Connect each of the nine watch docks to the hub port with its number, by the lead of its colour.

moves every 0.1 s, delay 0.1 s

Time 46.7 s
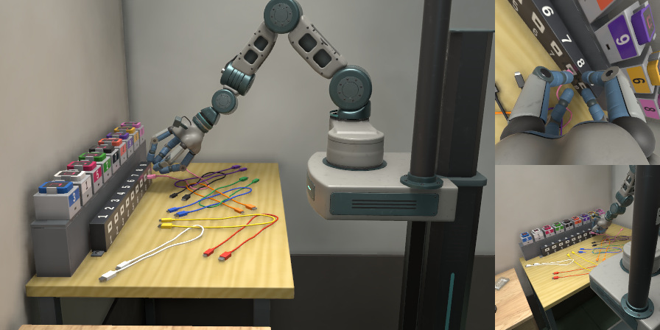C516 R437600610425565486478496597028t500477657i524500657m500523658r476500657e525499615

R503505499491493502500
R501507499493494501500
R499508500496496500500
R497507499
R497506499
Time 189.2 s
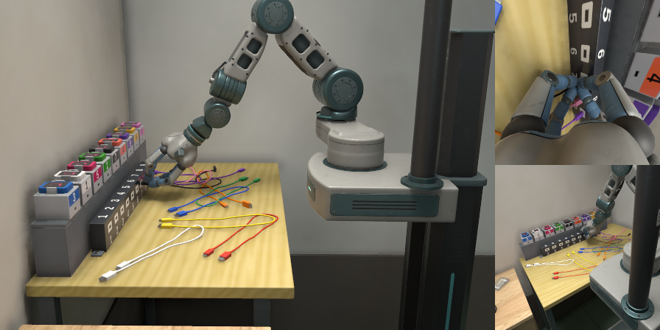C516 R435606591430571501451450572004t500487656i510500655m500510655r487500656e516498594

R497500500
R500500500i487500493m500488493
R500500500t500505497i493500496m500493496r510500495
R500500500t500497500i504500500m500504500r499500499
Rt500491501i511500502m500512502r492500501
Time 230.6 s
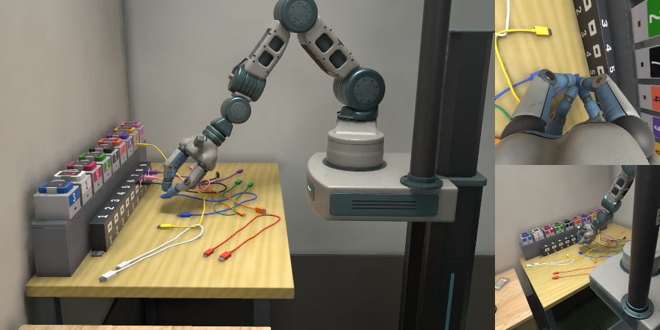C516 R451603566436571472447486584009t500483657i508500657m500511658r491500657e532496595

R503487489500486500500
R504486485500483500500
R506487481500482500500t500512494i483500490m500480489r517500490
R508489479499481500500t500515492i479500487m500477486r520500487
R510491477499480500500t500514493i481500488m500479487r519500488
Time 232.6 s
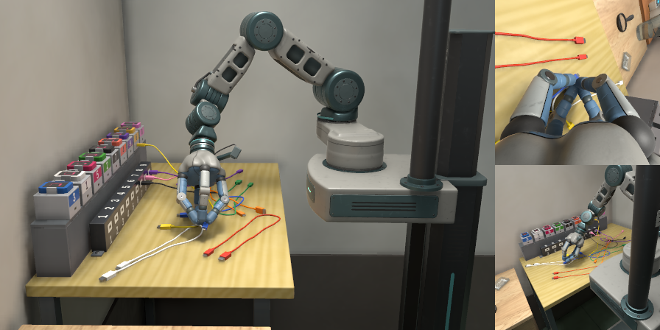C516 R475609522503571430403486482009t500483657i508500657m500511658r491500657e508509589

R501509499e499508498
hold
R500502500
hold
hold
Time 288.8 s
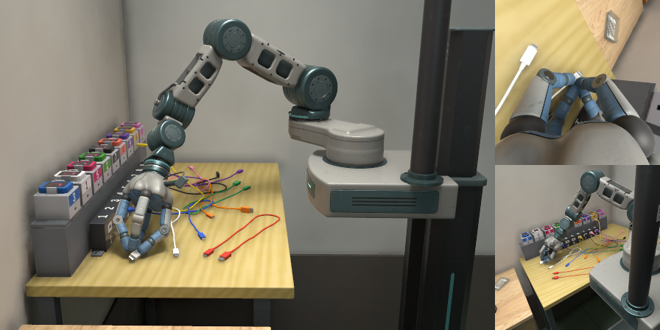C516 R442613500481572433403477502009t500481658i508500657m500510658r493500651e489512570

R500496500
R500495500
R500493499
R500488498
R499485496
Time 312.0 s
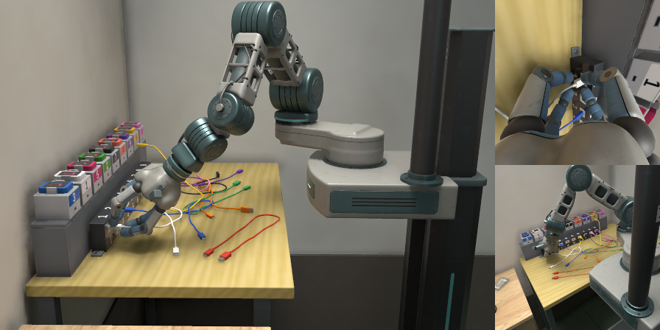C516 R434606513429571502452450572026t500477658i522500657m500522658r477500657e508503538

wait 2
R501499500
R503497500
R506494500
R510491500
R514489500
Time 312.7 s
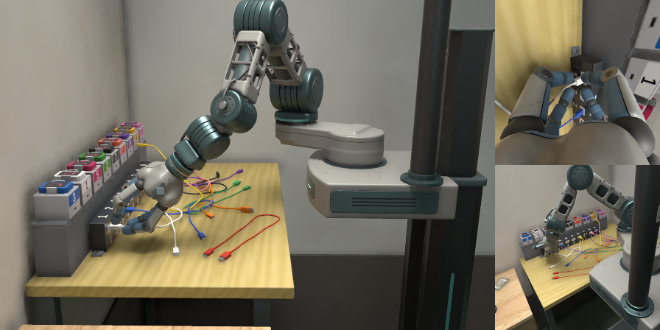C516 R436604513429571502452450572026t500478658i522500657m500523658r477500657e510501539

R516488500
R516488499
R513490499500500500500
R510492500
hold
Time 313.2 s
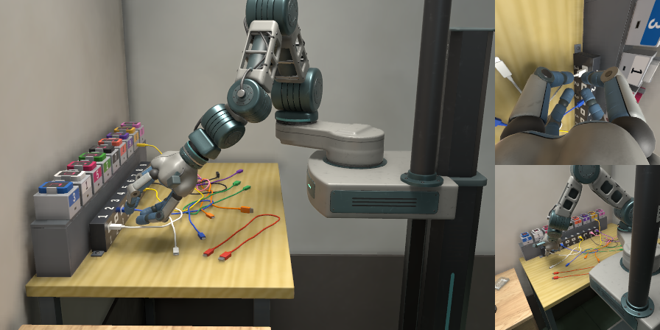C516 R443598512429571502452450572026t500478658i522500657m500523658r477500657e515496542

hold
R500500500
hold
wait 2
R503499500499497500500t500502499i497500499m500497499r502500499
R506497500499494499500t500507497i490500496m500489495r510500496
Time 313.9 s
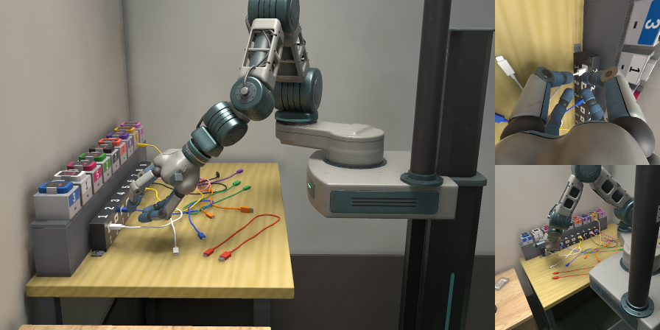C516 R444598512429571501451450572026t500478658i522500657m500523658r477500657e516496543

R509494502498491498500t500503499i497500499m500496499r503500499
R511494504498488497500t500507497i490500495m500489495r510500495
R512493507498484497500t500498502i503500502m500503502r498500502
R512494510498482496500t500502499i496500499m500497499r503500499
R511495513497481496500t500497502i505500503m500506503r495500503
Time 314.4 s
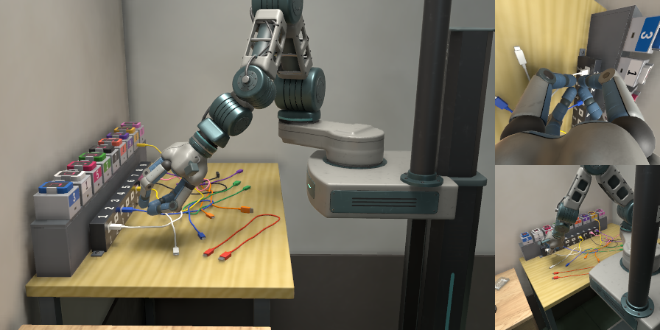C516 R449595514434573484435454560012t500483656i515500655m500515655r484500655e519489556

R510495514497481495500t500498501r497500502
R510495515498481495500
R509496516499482495500
R509496517499482495500
R509497518499481495500
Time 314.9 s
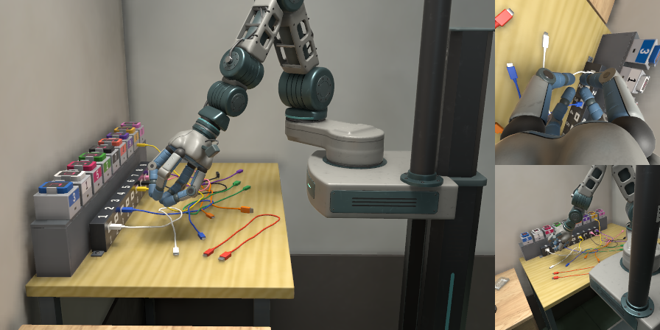C516 R455593521449577462415462537019t500481657i519500657m500519657r481500657e520484575

R508497519499481495500
R508498520499481494500
R508499521500481494500
R508499521500481495500
R507499521500481495500
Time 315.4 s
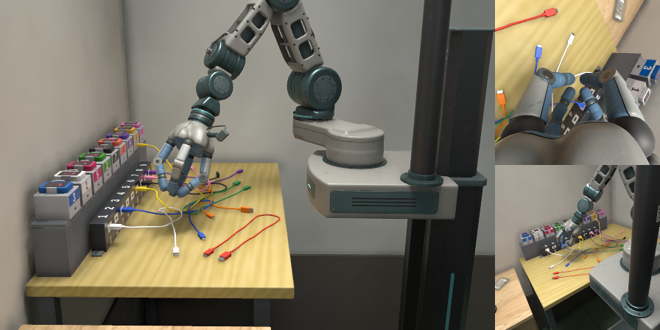C516 R460592531471581448405470506019t500481657i519500657m500519657r481500657e518485588

R507500522501481495500
R507501523502481495500
R507502523502481495500
R507503523502481495500
R506503523502481496500
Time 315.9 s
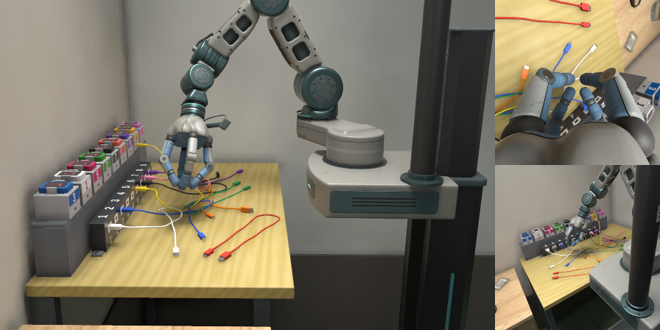C516 R465592543497583445407478472019t500481657i519500657m500519657r481500657e512488595

R505504523503482496500
R505505523503482496500
R504506522504481496500
R503508522504482497500t500498500i502500500m500502500r498500500
R503509519504483497500
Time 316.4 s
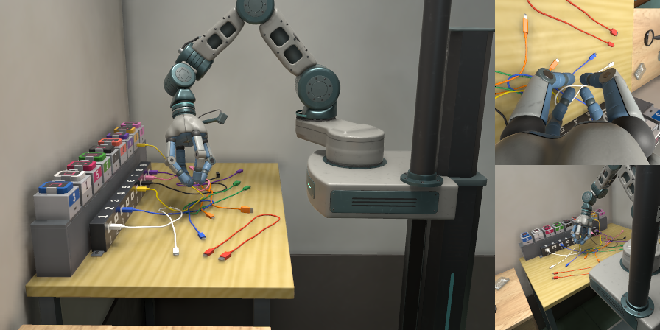C516 R468594555520585452420486441019t500481657i519500657m500519657r481500657e504493598

R502510516503484497500e486512501
R500510512503487498500e489512500
R500509509503490499500
R500507505502493499500
R500505502501496499500
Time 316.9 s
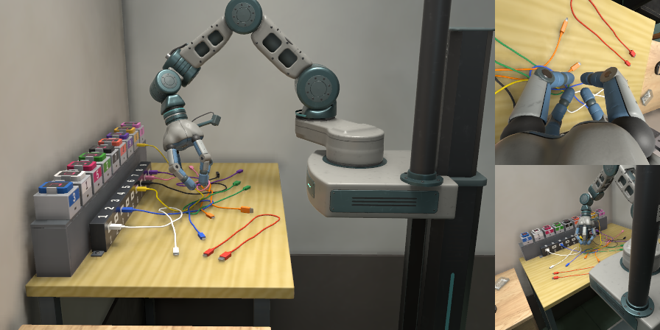C516 R469599563534587463436492423023t500479657i521500657m500521657r479500657e498499598

hold
R500501500
hold
hold
R502502497499500500500
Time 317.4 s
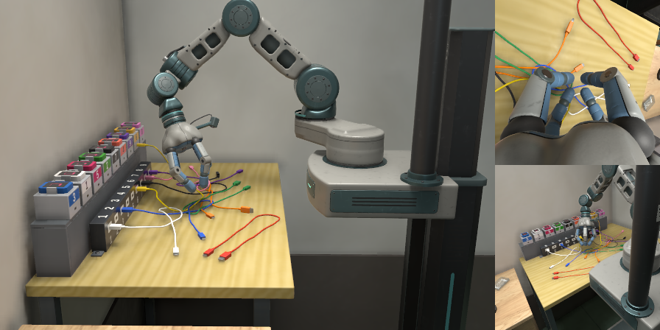C516 R469600563535587464438493422023t500479657i521500657m500521657r479500657e497499598

R505505493497501498500
R507510489493501495500
R508514487489502493500
R507516488489502493500
R506516491490502494500
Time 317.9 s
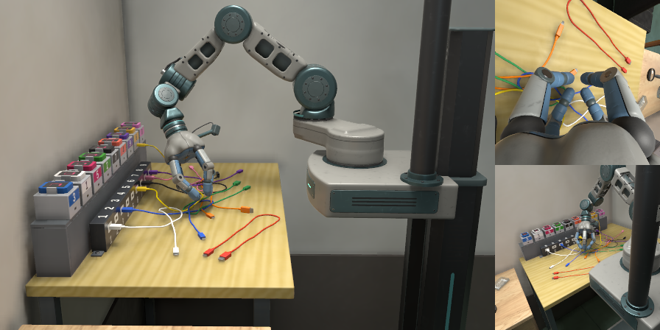C516 R472606558541578453436488424023t500479657i521500657m500521657r479500657e490506600

R504515493493502495500
R503514495495501497500
R502512497
R501509499
R500506500
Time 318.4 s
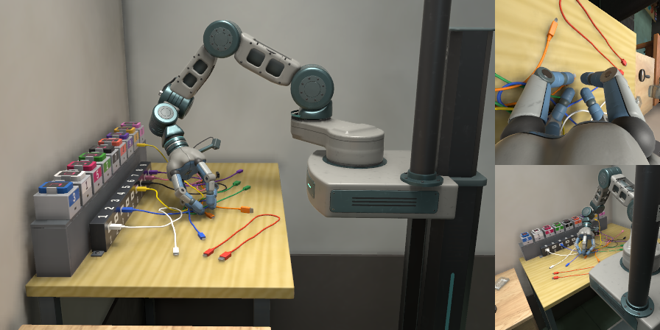C516 R474612555544572446434486426023t500479657i521500657m500521657r479500657e485513601

R500504500
hold
Rr498500501
hold
Rr497500501
Rt500504500i496500500m500496500r502500501
R501502500
R501503500t500504500m500496500r503500501
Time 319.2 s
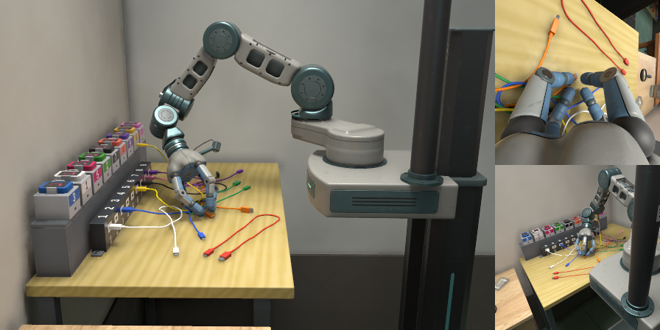C516 R474613555544572446434486426018t500481657i519500657m500519657r482500657e485514601

R501503500t500505500i496500500m500496500r503500500
R501503500i496500500m500496500r503500501
R501503500t500502500i496500500m500496500r503500501
R501504499t500499500i496500500m500496500r503500501
Ri496500500m500496500r504500500
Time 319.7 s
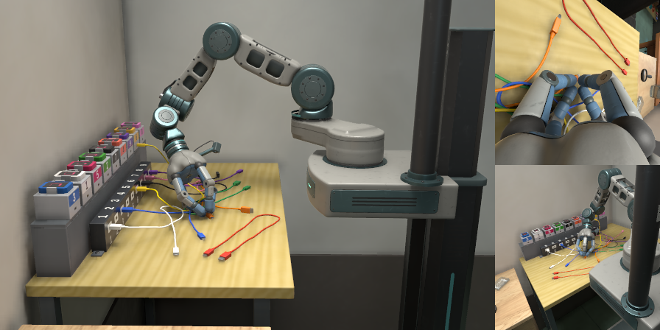C516 R474614555544572446434486426010t500485657i513500657m500514657r487500657e485514601

Ri496500500m500496500r505500500
R501503500t500499500i496500500m500495500r505500500
R501501500i495500500m500495500r506500499
R502497499i494500500m500494499r507500499
R502492498i493500499m500492499r508500499
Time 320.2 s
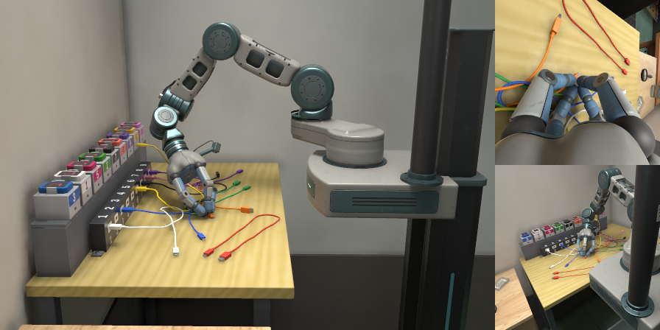C516 R474614555544572447434486426010t500483658i511500659m500511659r489500659e485514601

R501486498i492500499
R502484498i491500498m500490498r509500498
R503484497t500506498i487500493m500487493r513500493
R503485496t500515493i474500483m500473483r527500483
R502488496t500522487i464500471m500462470r536500471
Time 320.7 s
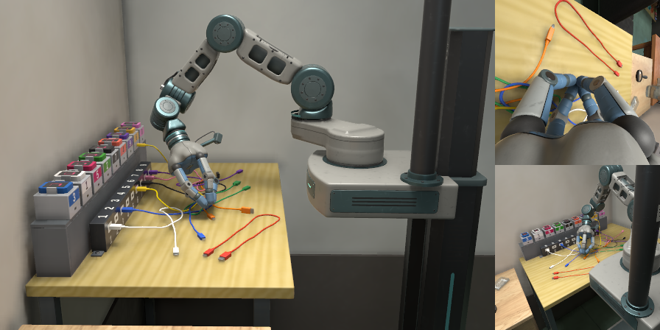C516 R475606554544572447434486426005t500487656i508500660m500511661r492500660e488508600

R502492496t500521487i463500469m500460468r537500469
Rt500519488i463500470r537500470
Ri464500471m500461469r536500471
Rt500515490i467500474m500464472r533500474
Rt500510494i475500482m500472481r525500482
Rt500504497i484500489m500481488r516500489
R499503501t500498501i494500496m500491495r506500496
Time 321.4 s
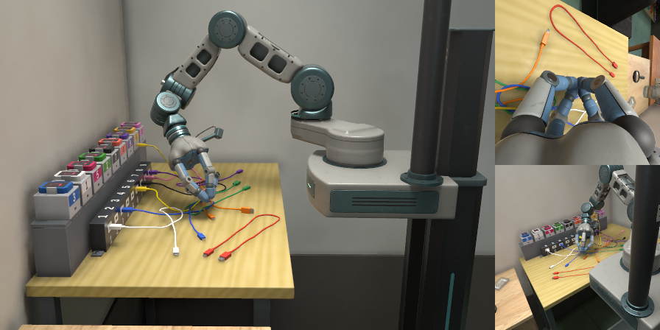C516 R476604553544572446434486426002t500489655i508500659m500510660r492500659e489507600

R498506502t500498503i500500499m500497498r500500499
R497512504500501499500t500498502m500497498
R497516505t500500501
R497516504t500503500
R498513502499500500500t500503500
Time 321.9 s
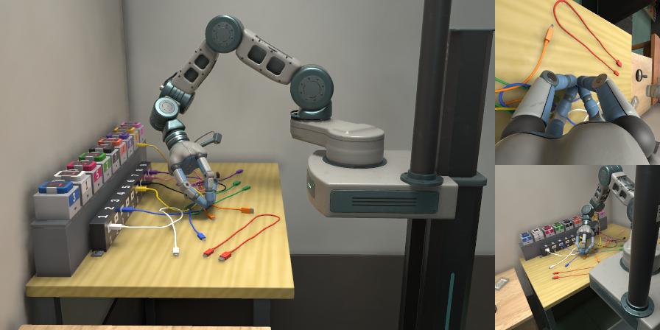C516 R474609555545571446433487427007t500486657i510500659m500512660r490500659e485511601

R499509501t500503500m500496498
R499506501t500495500i508500499m500507498r492500499
Rt500490500i513500499m500512498r487500499
Rt500491499
Ri508500499m500507499r492500499
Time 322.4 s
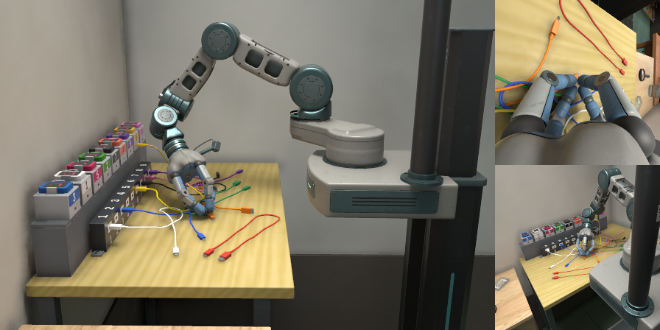C516 R474613555545571445433486427019t500481658i518500658m500519658r482500658e484514601

hold
Ri501500500m500500499
R500499500m500499500r497500501
R500496501501500501500i499500500
R499491501502500501500t500501501
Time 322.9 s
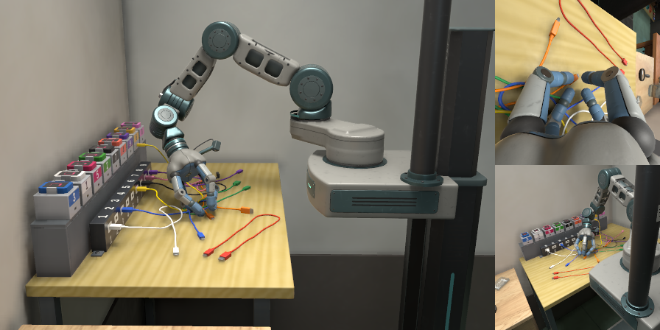C516 R474612555544572446433486427026t500478657i523500658m500523657r478500657e485513601

R498485504505500503500r499500501
R495480507507500504500i499500500m500499500r501500500e518480497
R493478512509500506500
R492480514510500506500
R492485511509500506500r501500500
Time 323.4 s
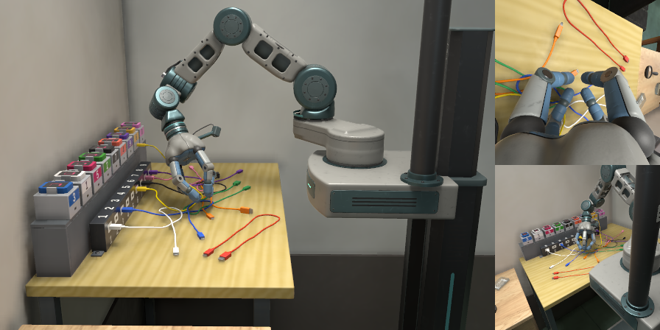C516 R471603560537581456434490426024t500479658i522500657m500522657r478500657e494502600

R494490508507500504500
R497495505505500503500
R499498502503500502500
R500499500502499501500
hold
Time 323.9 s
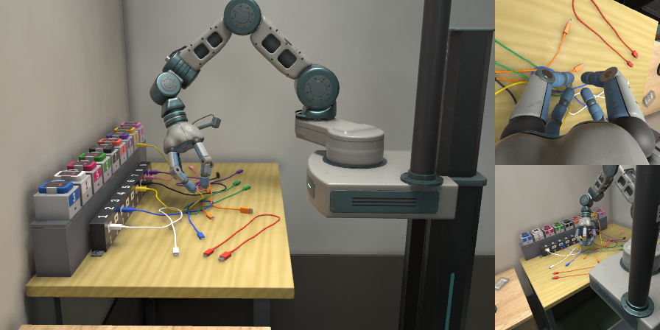C516 R469600563533587463435492425024t500479658i522500657m500522657r478500658e498498598

hold
hold
R502502497498501499500
R504506493496502498500
R506511489492504496500
R508515487489506494500
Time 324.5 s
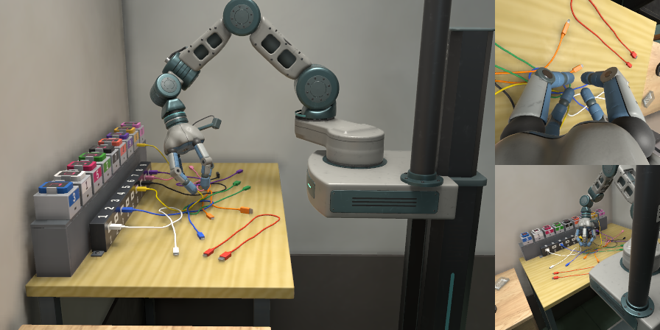C516 R470602560534585459433491426024t500479658i522500657m500522657r478500658e496501599

R508516488488506493500
R506516490490505494500
R504515493492504496500
R504514495495502497500
R502512497
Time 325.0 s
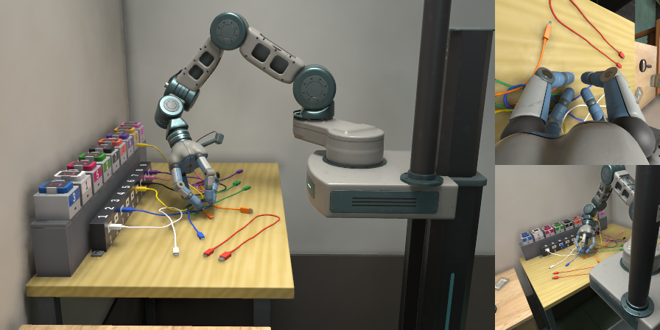C516 R474610555538572442426486434024t500479658i522500657m500522657r478500658e488510603

R501510498
R501507499
R500504500
hold
hold
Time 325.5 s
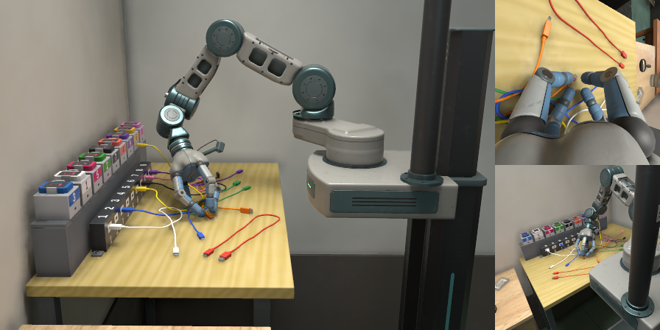C516 R474613554539572442426486434024t500479658i522500657m500522657r481500656e487512603

Rr496500502
hold
Rt500506500i495500500m500495500r502500502
R501502500r502500501
R501503500t500506500i495500500m500495500r503500501
R501503500t500506500i495500500m500495500r504500501
R501503500t500501500i495500500m500495500r504500501
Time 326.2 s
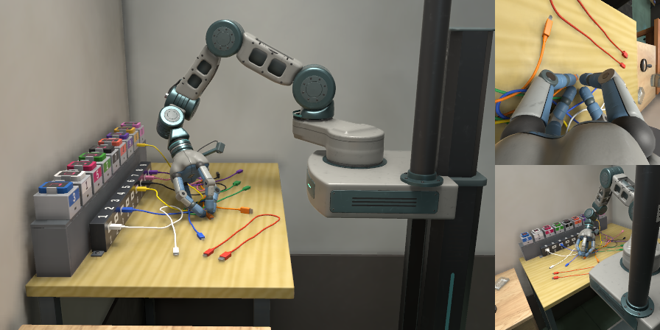C516 R474614554538572442426486434014t500484658i517500658m500517657r485500657e487513603

R501504500i495500500m500495500r504500500
R501505499t500500499i495500500m500495500r506500500
R501505499500501500500i495500500m500495500r506500499
Ri494500500m500494500
R501504500i494500500m500494500r508500499
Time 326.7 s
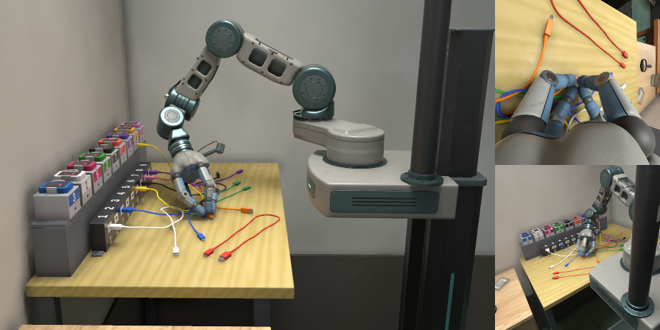C516 R474614554538571441426486435008t500484658i511500658m500512658r488500659e487513603

R501502499i493500499m500492499
R501497499i491500498m500491498
R502492499m500490497r510500497
R502487498t500511495i482500490m500481489r518500490
R501484497t500518490i472500481m500471480r527500481
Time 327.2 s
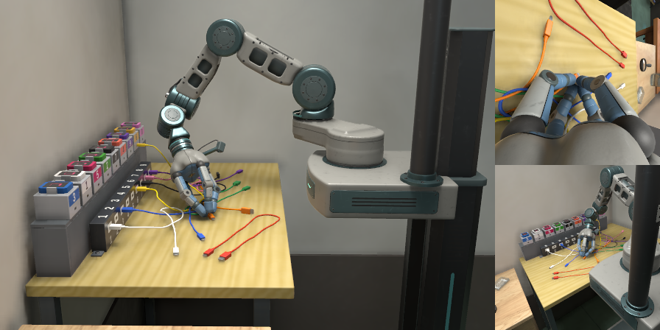C516 R474612554538572441425486435009t500483659i510500661m500511661r490500660e488510603

R501484496t500513493i478500486m500477485r521500486
R502485495
R503488496
R502492497
Rr520500488
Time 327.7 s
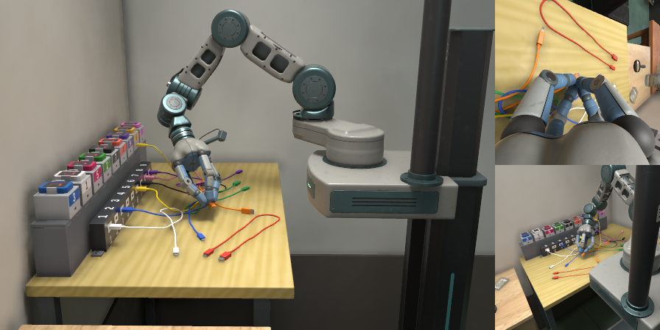C516 R476604552538572441425486435008t500483658i508500659m500510660r491500659e491505601

R500499499
hold
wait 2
R500496499499502500500
R500490499499505499500
R499485500500510499500
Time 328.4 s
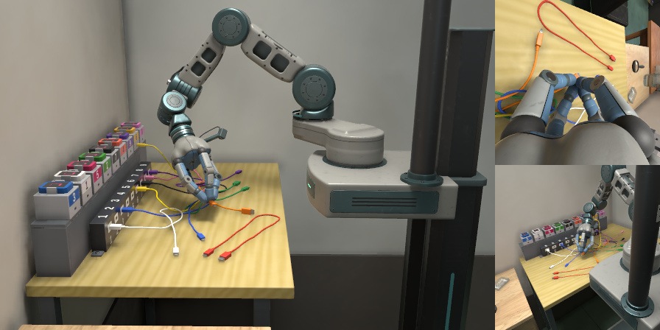C516 R476603551537571440424486436008t500483658i508500659m500510660r491500659e492504602

R497482501500514499500
R496480503500517499500
R493481504500518498500
R491483506499519498500
R490484507499519499500
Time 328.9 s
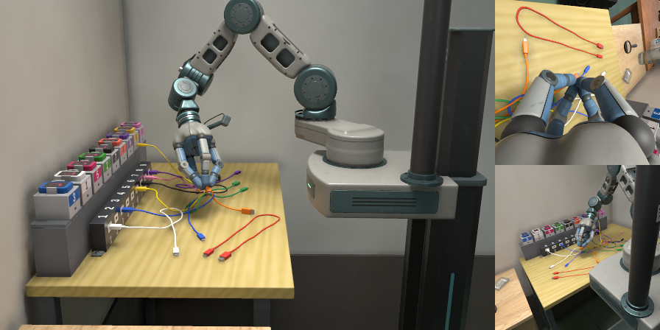C516 R473593552521571432409488460008t500483658i508500659m500510660r491500659e502496606

R490485508499519499500e522489508
R489487508499519499500e521491507
R488489509499519498500
R487490510499520498500
R487491511499520499500
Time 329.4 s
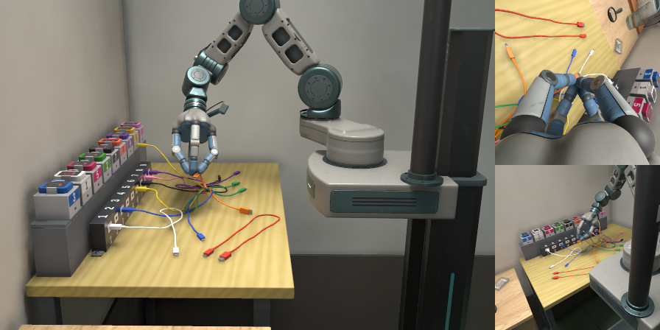C516 R466586557498569428401491494008t500483658i508500659m500510660r491500659e512491609

R488492512499519499500
R487493512499519499500
R485494513499519499500
R485494513499519500500
R486495514499520499500
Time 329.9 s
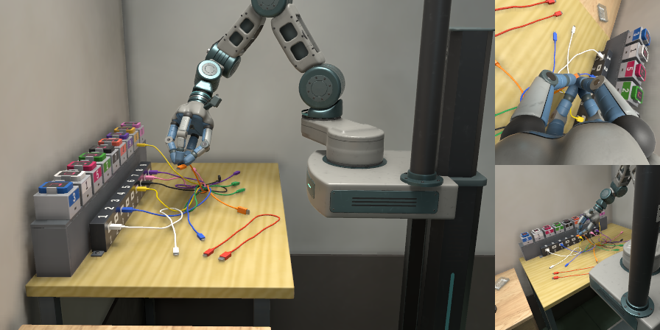C516 R458582563474568432405493529008t500483658i508500659m500510660r491500659e519486609

R486496514499520499500
R485497514499519500500
R485498515499519500500
R485498515499519500500
R485499516499520500500
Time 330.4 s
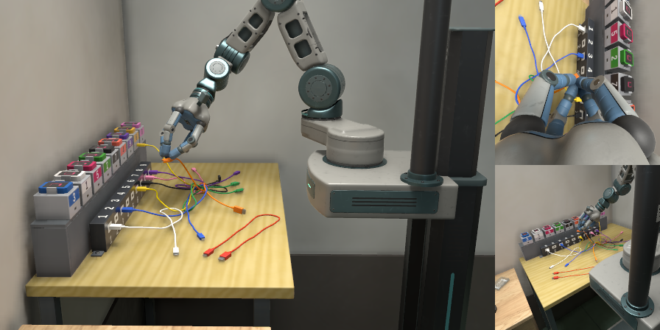C516 R449581571452567444421495561008t500483658i508500659m500510660r491500659e524483607

R485500516499520500500
R485500516498519500500
R484501516498519500500t500516492i477500485m500474484r524500485
R483503517499520500500t500513494i480500488m500477487r520500488
R483504516499519500500t500515492i478500486m500476485r522500486
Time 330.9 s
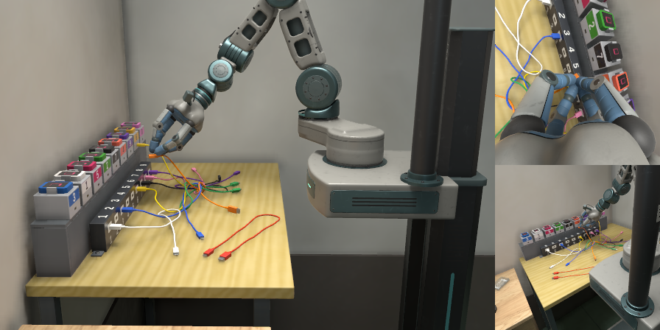C516 R440581580435566462447497585008t500483658i508500659m500510660r491500659e524482604

R484504514499517500500
R486505512500515500500t500517491i475500483m500472482r525500484e494501493
R486506509500511500500t500516492i477500485m500474484r524500485e493504497
R486506507500506500500t500517491i475500483m500472482r525500484
R488505505500503500500t500516492i477500485m500474484r524500485
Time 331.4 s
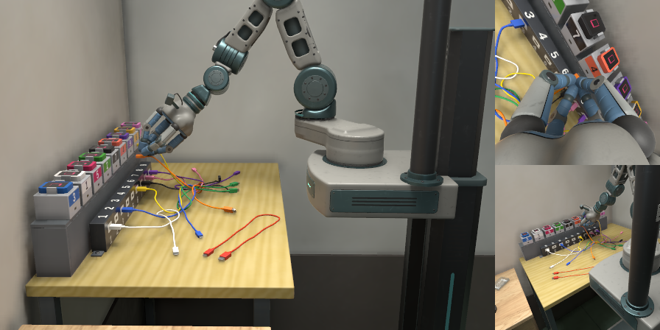C516 R432584587428566479471499596008t500483658i507500659m500510660r491500659e520483601

R491503502t500513493i480500488m500477487r520500488
hold
R499500500
hold
hold
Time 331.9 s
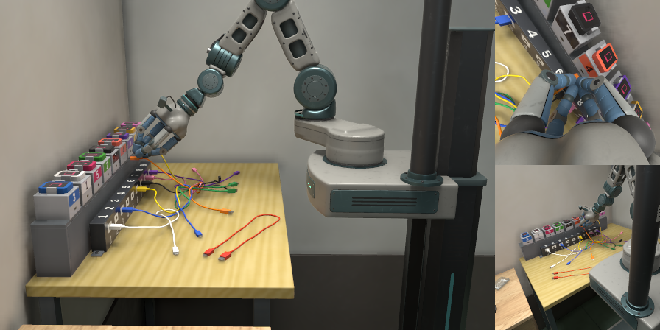C516 R429585588427566480473499596008t500483658i508500659m500511660r491500659e518484601

R497500501496500500500
R494501502493500500500
R494501503494500500500
R496500501
R497500499
